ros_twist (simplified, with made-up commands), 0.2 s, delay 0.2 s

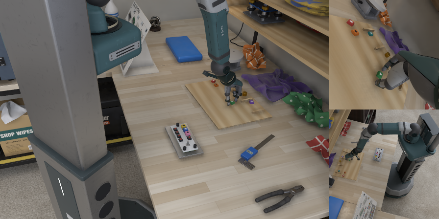R 610 -199 25, -2 -9 -100, 97 -24 0, 20, tips 15 23 125, 16 71 125, 7 44 72. Base. Camera -430 -616 761, 64 49 -59, 62 -79 2

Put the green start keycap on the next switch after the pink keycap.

twist: {linear: {x: 0.001, y: 0.000, z: -0.005}, angular: {x: 0.00, y: 0.00, z: 0.00}}
gripper: {position: 0.010}
thumb: {thumb_x: -0.001, thumb_y: 0.034, thumb_z: 0.000}
index: {index_x: -0.005, index_y: -0.024, index_z: 0.000}
middle: {middle_x: 0.000, middle_y: 0.000, middle_z: 0.000}
cmd_vel: {linear: {x: 0.000, y: 0.000}, angular: {z: 0.00}}
